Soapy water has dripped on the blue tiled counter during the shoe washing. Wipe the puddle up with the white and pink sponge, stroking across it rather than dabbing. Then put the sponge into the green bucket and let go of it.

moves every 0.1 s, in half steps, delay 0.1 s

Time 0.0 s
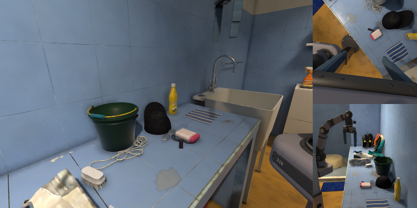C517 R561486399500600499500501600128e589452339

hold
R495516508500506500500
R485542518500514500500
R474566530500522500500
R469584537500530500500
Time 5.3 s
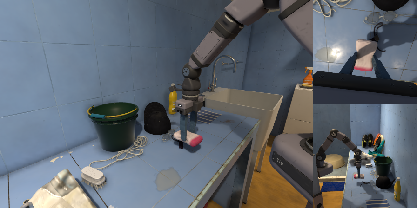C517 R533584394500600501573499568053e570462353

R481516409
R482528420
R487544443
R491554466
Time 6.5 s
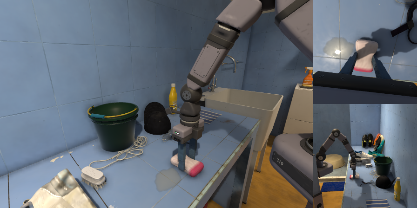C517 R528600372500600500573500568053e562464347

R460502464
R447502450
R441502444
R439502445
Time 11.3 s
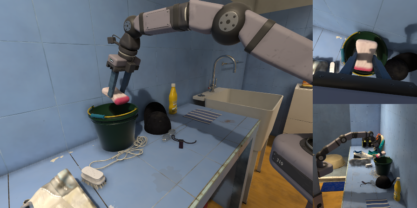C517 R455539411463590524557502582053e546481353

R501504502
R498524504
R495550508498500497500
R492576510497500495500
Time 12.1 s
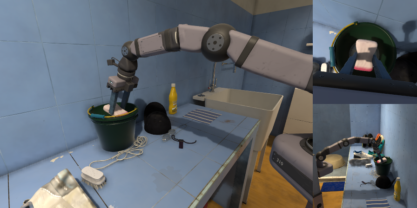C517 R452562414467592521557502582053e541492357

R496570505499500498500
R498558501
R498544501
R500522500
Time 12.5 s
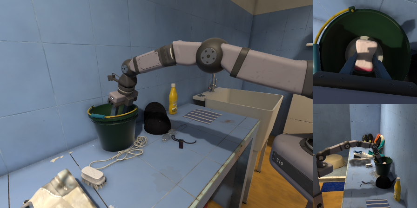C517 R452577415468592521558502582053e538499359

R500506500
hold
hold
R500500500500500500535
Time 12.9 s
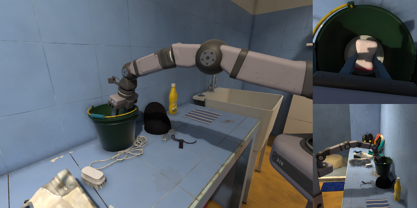C517 R452579415468592521558502582053e538500359

hold
hold
hold
R502486499
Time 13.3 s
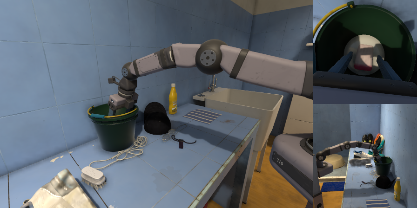C517 R452579415468592521558502582088e538500359

R503464498
R507440496501500502500
R509422495
R510412494501500502503
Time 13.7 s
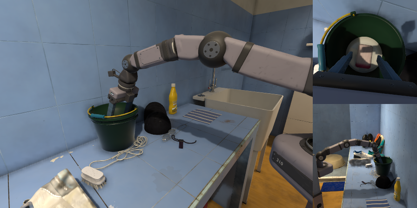C517 R453569415467592521557502582088e540496358

R512410493
R520412486500500500510
R526416482499500498500
R537422476497500495517
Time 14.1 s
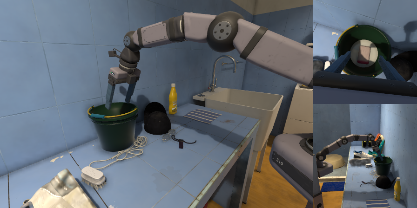C517 R457547412466592522557502582101e545483355

R544428472496500493500
R544442472496500493510
R535458477496500493500
R521476485
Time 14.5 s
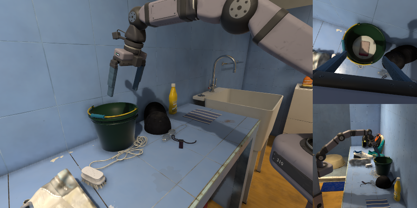C517 R465534407470593520558501582128e550476352

hold
R502498499
hold
hold
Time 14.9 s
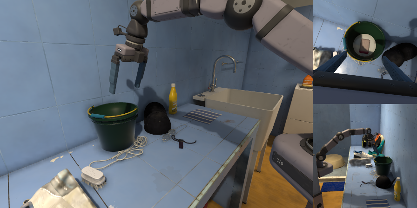C517 R467532405471594519558501582128e551474351

hold
hold
hold
hold
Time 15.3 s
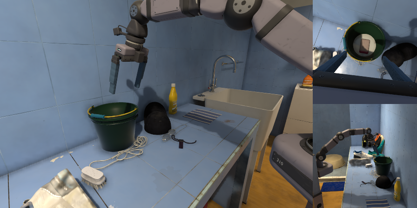C517 R467532405471594519558501582128e551474351

hold
hold
hold
hold
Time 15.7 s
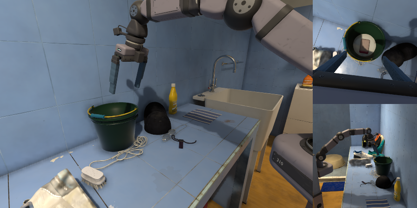C517 R467532405471594519558501582128e551474351

hold
hold
hold
hold
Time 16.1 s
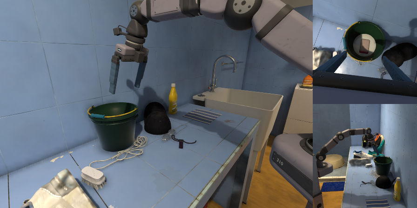C517 R467532405471594519558501582128e551474351

done
